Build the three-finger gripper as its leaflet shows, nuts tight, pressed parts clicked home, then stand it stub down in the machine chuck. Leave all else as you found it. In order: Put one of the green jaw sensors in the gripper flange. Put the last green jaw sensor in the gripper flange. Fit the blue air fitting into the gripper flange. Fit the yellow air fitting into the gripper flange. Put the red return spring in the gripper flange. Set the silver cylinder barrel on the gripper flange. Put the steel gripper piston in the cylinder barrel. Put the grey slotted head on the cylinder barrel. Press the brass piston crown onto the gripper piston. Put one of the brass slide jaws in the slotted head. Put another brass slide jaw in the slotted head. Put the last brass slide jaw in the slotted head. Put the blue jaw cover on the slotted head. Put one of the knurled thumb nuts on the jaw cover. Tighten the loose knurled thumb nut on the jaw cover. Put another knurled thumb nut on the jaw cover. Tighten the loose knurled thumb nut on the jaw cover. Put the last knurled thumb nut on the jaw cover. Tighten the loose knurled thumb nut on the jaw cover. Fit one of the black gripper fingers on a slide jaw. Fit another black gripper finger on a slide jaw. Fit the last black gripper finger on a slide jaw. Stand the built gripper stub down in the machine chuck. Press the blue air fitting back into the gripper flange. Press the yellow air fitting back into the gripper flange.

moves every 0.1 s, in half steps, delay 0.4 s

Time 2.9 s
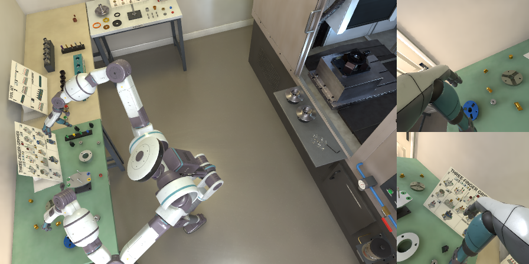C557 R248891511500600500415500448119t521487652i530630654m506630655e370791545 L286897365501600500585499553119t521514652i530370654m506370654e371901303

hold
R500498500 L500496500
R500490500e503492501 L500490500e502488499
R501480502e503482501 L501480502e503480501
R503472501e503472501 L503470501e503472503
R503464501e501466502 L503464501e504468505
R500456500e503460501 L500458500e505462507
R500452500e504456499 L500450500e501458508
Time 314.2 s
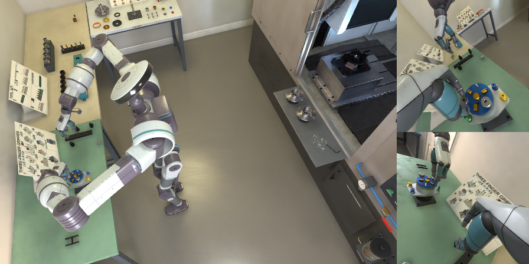C557 R261902512500600501437501423019t522530653i522586655m509554592e323820634 L271911437499600499530499405012t522465653i524422654m509444586e347801344

Lt495488499i506510498
Lt496487499i506510498
Lt497487499i505511498
Lt498486498i503511497
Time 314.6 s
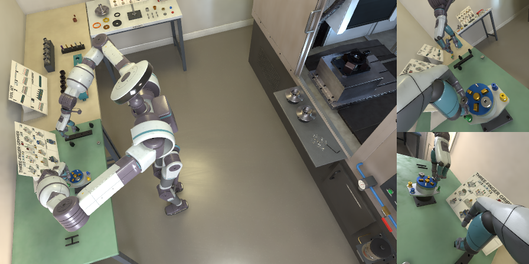C557 R261902512500600501437501423019t522530653i522586655m509554592e323820634 L271911437499600499530499405009t520464653i525424655m509444586e347801344

Li501511497
Lt496497500i503502500
Lt495500500i504499500
Lt496501500i505497500
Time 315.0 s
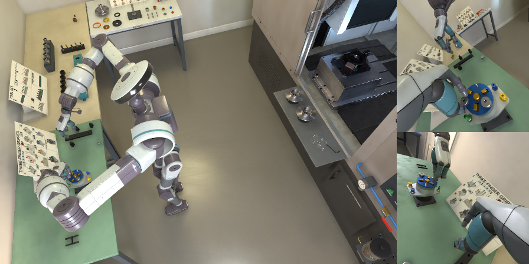C557 R261902512500600501437501423019t522530653i522586655m509554592e323820634 L271911437499600499530499405005t513461654i532426655m509444586e347800344

Lt500504500i500495500
Lt507508500i493492500
L500500500t514509500i486492500
Lt516507500i486494500
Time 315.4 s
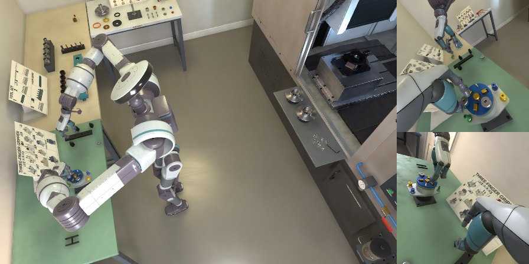C557 R261902512500600501437501423019t522530653i522586655m509554592e323820634 L271911437499600499530499405000t505457654i539430655m509444586e347800345

Lt511502499i490499500
Lt506495499i496506499
Lt502490498i499510498
Lt499489498i501511498
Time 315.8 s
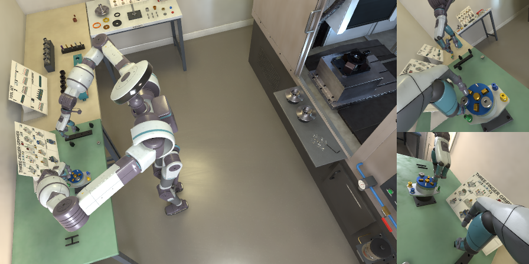C557 R261902512500600501437501423019t522530653i522586655m509554592e323820634 L271911437499600499530499405011t511464654i533422655m509444586e347801345

Li502509498
Lt498490498i503509498
Lt497489498i504509498
Lt496488498i505509497
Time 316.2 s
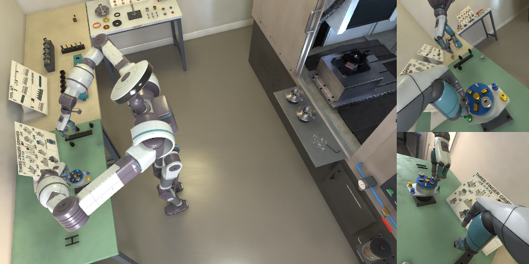C557 R261902512500600501437501423019t522530653i522586655m509554592e323820634 L271911437499600499530499405011t522465653i524423654m509444586e347801345

Lt496487498i506510497
Lt496487498i505511497
Lt497486499i504511498
Lt499487499i502511498
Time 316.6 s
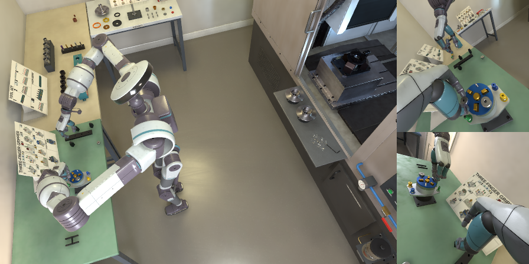C557 R261902512500600501437501423019t522530653i522586655m509554592e323820634 L271911437499600499530499405009t519464653i526424655m509444586e347801345

Lt496496500i503503500
Lt496498499i504500500
Lt495500499i504498500
Lt498502500i502496500
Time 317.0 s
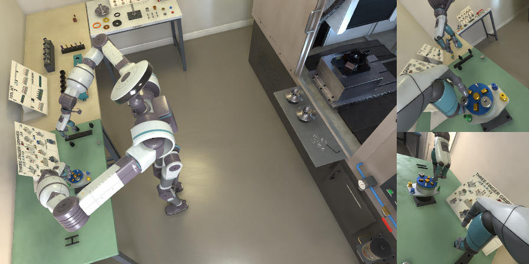C557 R261902512500600501437501423019t522530653i522586655m509554592e323820634 L271911437499600499530499405003t510460653i535428655m509444586e347801344

Lt504507500i496493500
Lt512509500i489491500
Lt516509500i485492500
Lt513504500i488497500
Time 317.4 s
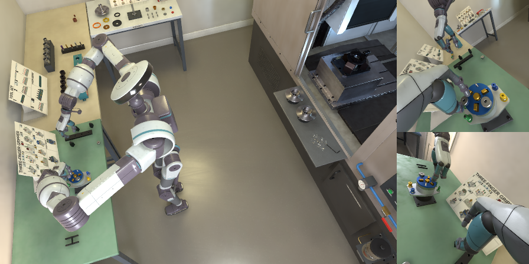C557 R261902512500600501437501423019t522530653i522586655m509554592e323820634 L271911437499600499530499405000t505457653i539430655m509444586e347801345

Lt508498499i494504499
Lt503491499i498509499
Lt502489498i501511498
Lt499490498i501509498
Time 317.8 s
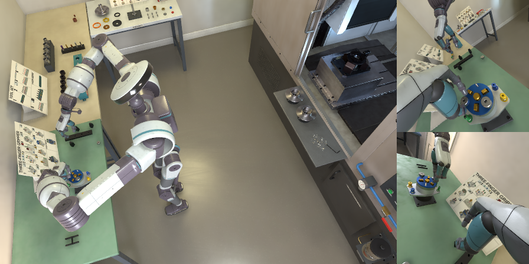C557 R261902512500600501437501423019t522530653i522586655m509554592e323820634 L271911437499600499530499405011t512464653i533421655m509444586e347801345

Lt498490498i502509498
Lt497490498i504509498
Lt496489498i505509498
Lt496488498i506510497
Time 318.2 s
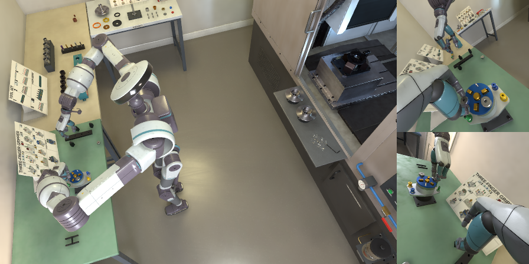C557 R261902512500600501437501423019t522530653i522586655m509554592e323820634 L271911437499600499530499405010t522464653i524423655m509444586e347801344

Lt496487498i505511497
Lt497486499i504511498
Lt498486499i502511498
Li501511498
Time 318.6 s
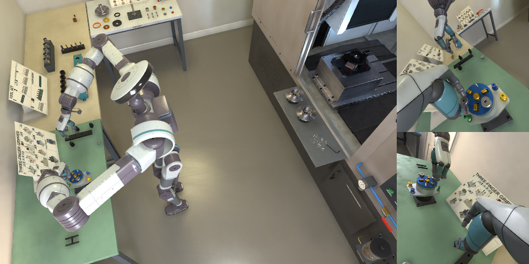C557 R261902512500600501437501423019t522530653i522586655m509554592e323820634 L271911437499600499530499405009t518463653i527424655m509444586e347801345

Lt496497499i503501499
Lt495500499i505498499
Lt496502500i504497500
Lt501505500i499494500
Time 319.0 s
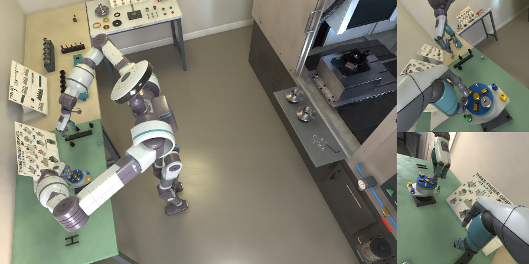C557 R261902512500600501437501423019t522530653i522586655m509554592e323820634 L271911437499600499530499405002t510459654i535429655m509444586e347800344

Lt509508500i491492500
Lt516509500i486491500
Lt515507500i486494501
Lt510500499i492501500
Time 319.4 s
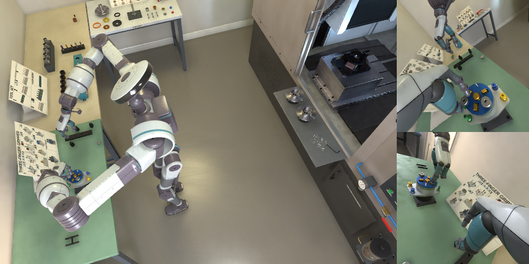C557 R261902512500600501437501423019t522530653i522586655m509554592e323821634 L271911437499600499530499405001t504458653i541428654m509444586e347801345

Lt505493499i497508499
Lt502489498i500512498
Lt499489498i501510498
Lt498490498
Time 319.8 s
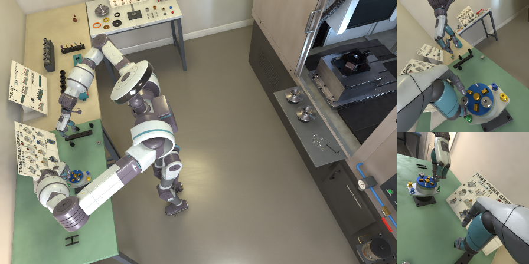C557 R261902512500600501437501423019t522530653i522586655m509554592e323820634 L271911437499600499530499405015t518467653i527419655m509444586e347801345

Lt497490498i503509497
Lt496489498i504509497
Lt496488498i506510497
Lt496487498i506510498
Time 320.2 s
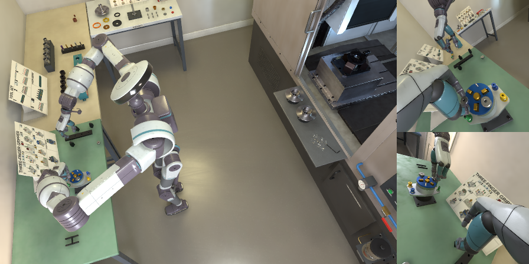C557 R261902512500600501437501423019t522530653i522586655m509554592e323820634 L271911437499600499530499405010t522464653i524424655m509444586e347801344

Lt496487498i505511498
Lt497486499i503511498
Lt499487499i501511498
Lt496496500i503502500
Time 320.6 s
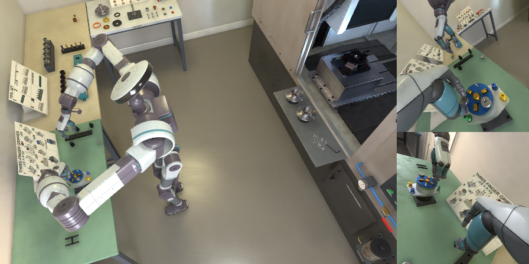C557 R261902512500600501437501423019t522530653i522586655m509554592e323820634 L271911437499600499530499405008t516463653i528425654m509444586e347801345

Lt495499500i504499500
Lt495501499i505498499
Lt499503500i501496500
Lt506507500i495493500
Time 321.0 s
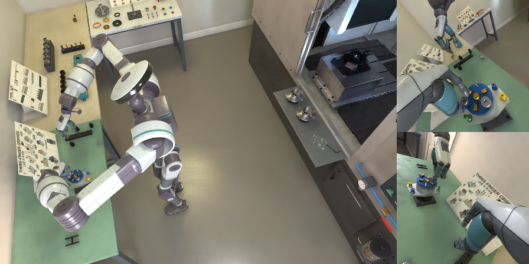C557 R261902512500600501437501423019t522530653i522586655m509554592e323820634 L271911437499600499530499405001t509458654i536429655m509444586e347800344

Lt514509500i488491500
Lt516508500i485493500
Lt512503499i489498500
Lt507496499i495505499
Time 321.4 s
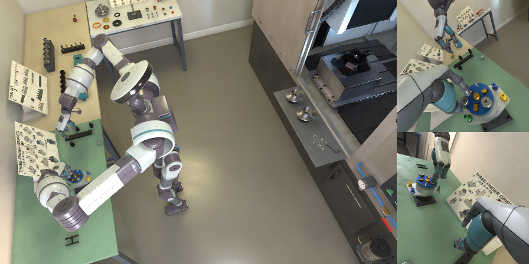C557 R261902512500600501437501423019t522530653i522586655m509554592e323820634 L271911437499600499530499405002t503458653i541428654m509444586e347801345

Lt503490498i499510498
Lt502489498i501511498
Lt499490498
Lt498490498i503509498
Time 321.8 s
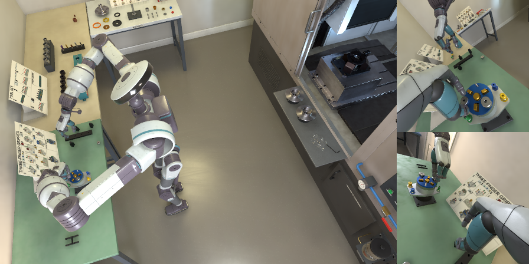C557 R261902512500600501437501423019t522530653i522586655m509554592e323820634 L271911437499600499530499405015t520467653i525419655m509444586e347801345

Lt496490498i504509498
Lt496489498i505510497
Lt495488498i505510497
Lt496487499i505511498
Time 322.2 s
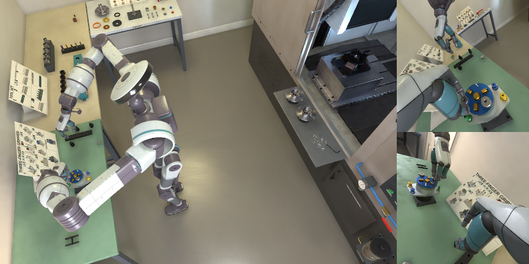C557 R261902512500600501437501423019t522530653i522586655m509554592e323820634 L271911437499600499530499405010t522464653i524423655m509444586e347801344

Lt497486499i504511498
Lt499486499i503511498
Li501510497
Lt496498500i503500500
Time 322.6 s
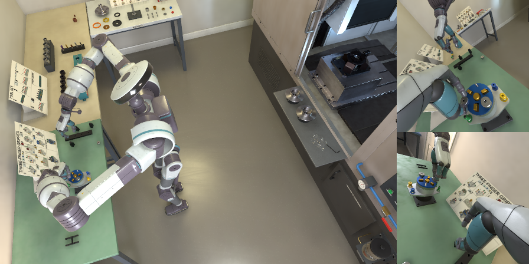C557 R261902512500600501437501423019t522530653i522586655m509554592e323820634 L271911437499600499530499405007t515462653i530425654m509444586e347801345

Lt495501499i504497500
Lt497503499i503496500
Lt503506500i498493500
L500500500t510509500i490492500
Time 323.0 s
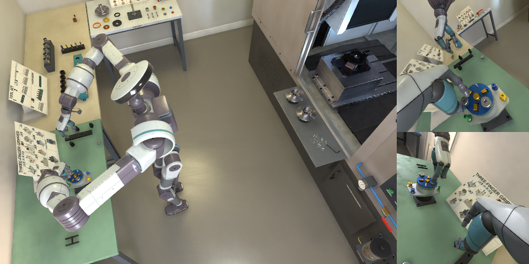C557 R261902512500600501437501423019t522530653i522586655m509554592e323820634 L271911437499600499530499405000t508457654i537430655m509444586e347800344

Lt515509500i485492500
Lt514505500i487496500
Lt509499499i493502499
Lt504492499i498508499
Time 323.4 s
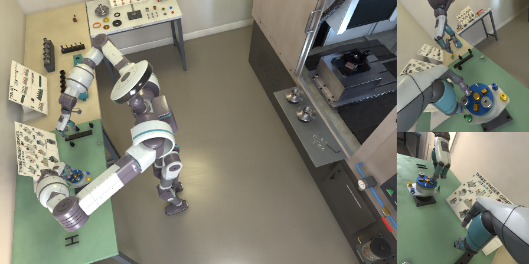C557 R261902512500600501437501423019t522530653i522586655m509554592e323820634 L271911437499600499530499405004t505459653i540426655m509444586e347801345

Lt502489498i500511498
Lt499490498i501510498
Lt498490498i502509498
Lt497490498i504509498
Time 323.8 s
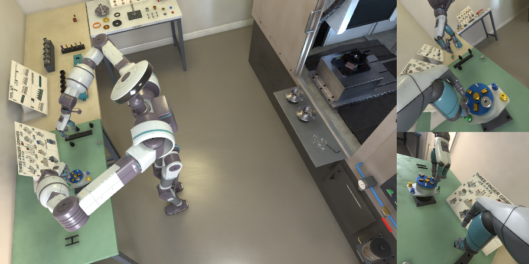C557 R261902512500600501437501423019t522530653i522586655m509554592e323820634 L271911437499600499530499405014t521466653i524420655m509444586e347801345

Lt497489498i505509498
Lt496488499i505510498
Lt496487499i505510498
Lt496486498i504511497
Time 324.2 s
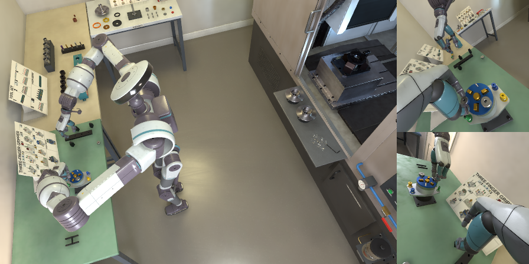C557 R261902512500600501437501423019t522530653i522586655m509554592e323820634 L271911437499600499530499405010t521464653i524424654m509444586e347801345

Li503511497
Lt499487498i501511497
Lt496497500i503502500
Lt495499500i505499500
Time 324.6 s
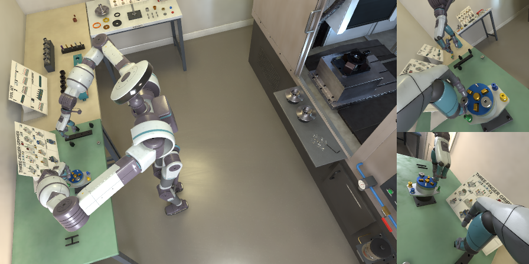C557 R261902512500600501437501423019t522530653i522586655m509554592e323820634 L271911437499600499530499405006t514462654i531426655m509444586e347800345

Lt496501500i505497500
Lt500504500i500495500
Lt508508500i493492500
Lt514509500i486492500
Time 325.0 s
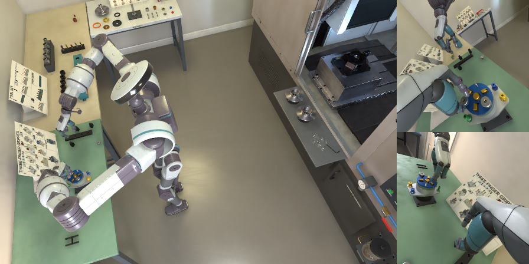C557 R261902512500600501437501423019t522530653i522586655m509554592e323820634 L271911437499600499530499405000t507457653i537430655m509444586e347800345

Lt516507500i486493500
Lt510502500i490499500
Lt506495499i496506499
Lt502490498i499511498
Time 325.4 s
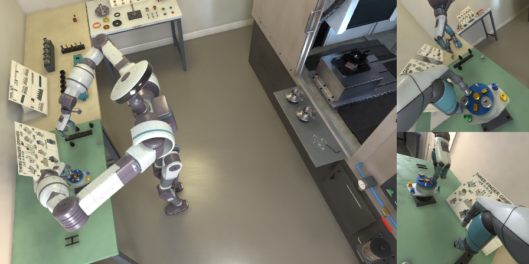C557 R261902512500600501437501423019t522530653i522586655m509554592e323820634 L271911437499600499530499405006t506460653i538425655m509444586e347801345

Lt500489498i501511498
Lt499490498
Lt498490498i503509498
Lt497489498i505509498
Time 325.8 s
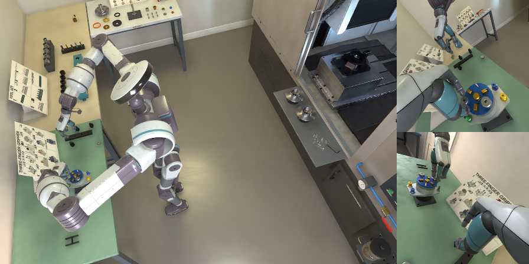C557 R261902512500600501437501423019t522530653i522586655m509554592e323820634 L271911437499600499530499405013t521466653i524421654m509444586e347801345

Lt496488498i506510498
Lt496487498i506510497
Lt496487498i504511497
Lt497486498i503511497
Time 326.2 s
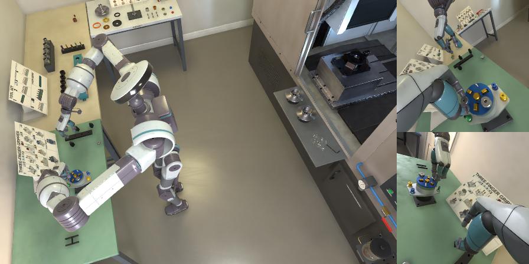C557 R261902512500600501437501423019t522530653i522586655m509554592e323820634 L271911437499600499530499405010t520464653i524424655m509444586e347801345

Lt499487499i502511498
Lt496496500i503503500
Lt496498500i504500500
Lt495501500i504498500
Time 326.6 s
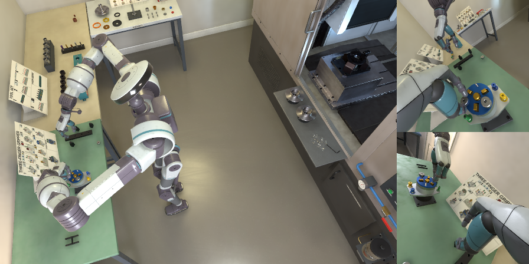C557 R261902512500600501437501423019t522530653i522586655m509554592e323820634 L271911437499600499530499405006t514461653i532426655m509444586e347801345

Lt498503500i502496500
Lt504507500i496493500
Lt512509500i489491500
Lt516508500i485492500
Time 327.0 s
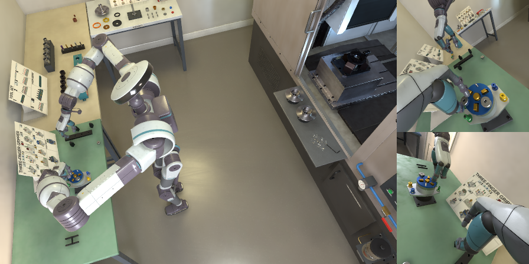C557 R261902512500600501437501423019t522530653i522586655m509554592e323820634 L271911437499600499530499405000t506457653i538430655m509444586e347800345

Lt513504499i488497500
Lt508497499i494503499
Lt504491499i499509499
Lt502489498i501511498
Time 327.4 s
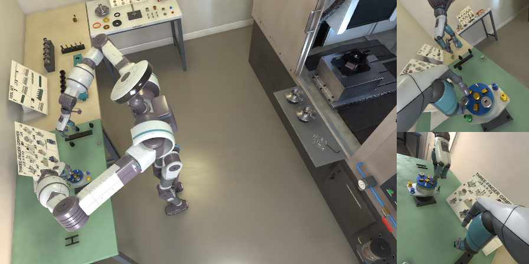C557 R261902512500600501437501423019t522530653i522586655m509554592e323820634 L271911437499600499530499405009t509463654i536423655m509444586e347801345

Lt499490498i501509498
Lt498490498i502509498
Lt497490498i503509498
Lt496489498i505510498
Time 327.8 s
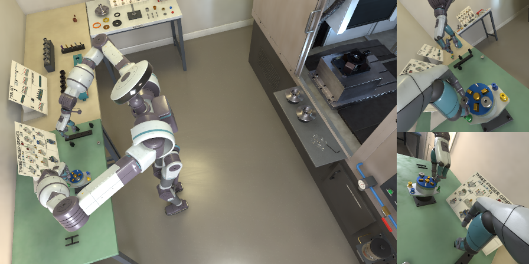C557 R261902512500600501437501423019t522530653i522586655m509554592e323820634 L271911437499600499530499405011t522465653i524422654m509444586e347801345

Lt496488498i506510498
Lt496487498i505511497
L500502500t497486498i504511497
Lt498486499i502511498
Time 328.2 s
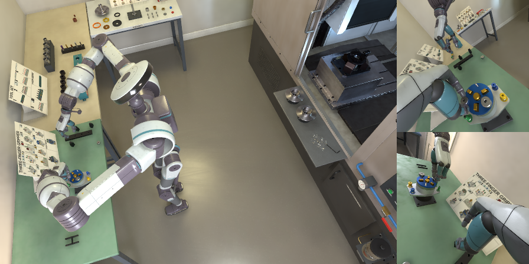C557 R261902512500600501437501423019t522530653i522586655m509554592e323820634 L271911437499600499530499405009t519464653i525424655m509444586e347801345

Li501511498
Lt497497500i504501500
Lt496500500i505498500
Lt497502500i504496500
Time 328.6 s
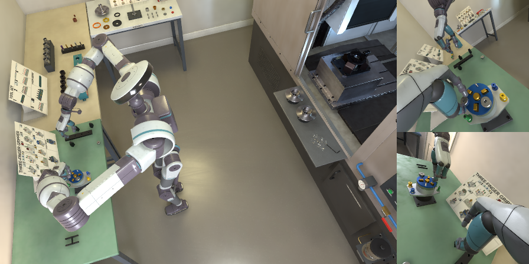C557 R261902512500600501437501423019t522530653i522586655m509554592e323820634 L271911437499600499530499405004t511460653i534428655m509444586e347801345

Lt502505500i499494500
Lt509508500i491492500
Lt515509500i486491500
Lt514507499i486493500
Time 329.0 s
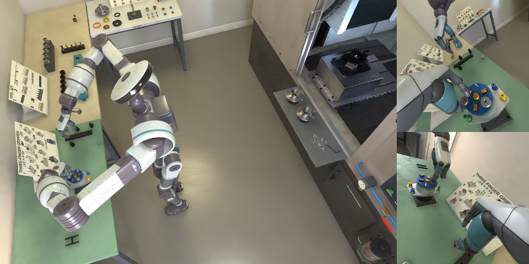C557 R261902512500600501437501423019t522530653i522586655m509554592e323820634 L271911437499600499530499405000t505457653i539430655m509444586e347801345

Lt509501499i491500499
Lt505494499i497507499
Lt502489498i500511498
Lt499489498i501510498
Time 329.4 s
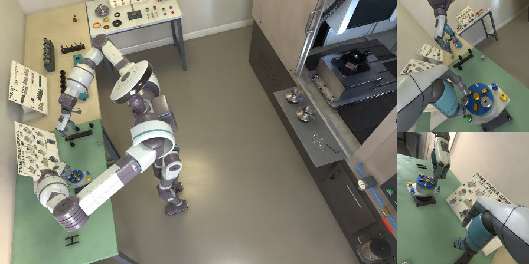C557 R261902512500600501437501423019t522530653i522586655m509554592e323820634 L271911437499600499530499405011t513464654i532421655m509444586e347801345

Li502509498
Lt497490498i503509498
Lt497490498i505509498
Lt496489499i505510498
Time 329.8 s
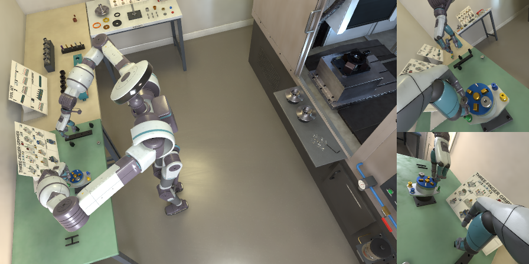C557 R261902512500600501437501423019t522530653i522586655m509554592e323820634 L271911437499600499530499405010t522464653i524423654m509444586e347801344

Lt496488499i506510498
Lt496487499i504511498
Lt497486498i503511497
Lt499487498i501511497
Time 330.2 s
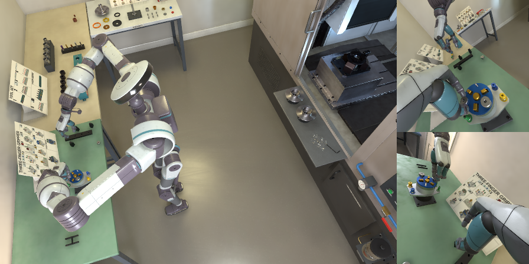C557 R261902512500600501437501423019t522530653i522586655m509554592e323820634 L271911437499600499530499405009t518463653i527424655m509444586e347801345

L498502501t496496500i503502500
Lt496499500i504499500
Lt496501500i505498500
Lt500503500i502496500
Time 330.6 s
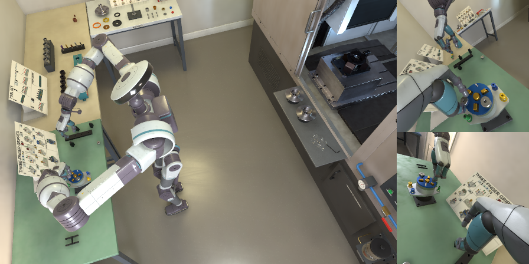C557 R261902512500600501437501423019t522530653i522586655m509554592e323820634 L271911437499600499530499405003t510459654i535428655m509444586e347800344

Lt506507500i495493500
Lt513509500i487491500
Lt516508499i485492500
Lt512503499i489498500
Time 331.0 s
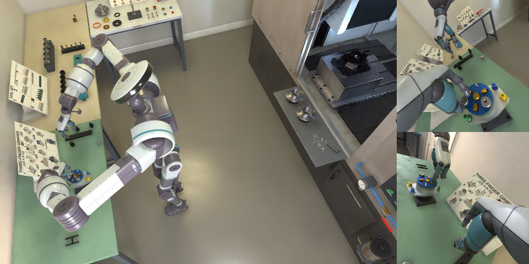C557 R261902512500600501437501423019t522530653i522586655m509554592e323820634 L271911437499600499530499405000t504457654i540429655m509444586e347801345

Lt506496499i495505499
Lt502491499i499510499
Lt501489498i500511498
Lt499490498i502509498
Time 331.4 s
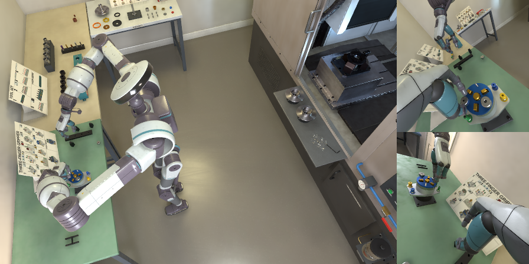C557 R261902512500600501437501423019t522530653i522586655m509554592e323820634 L271911437499600499530499405013t516466654i529420655m509444586e347801345

Lt498490498
Lt496490498i504509498
Lt496489498i505509497
Lt496488498i506510497
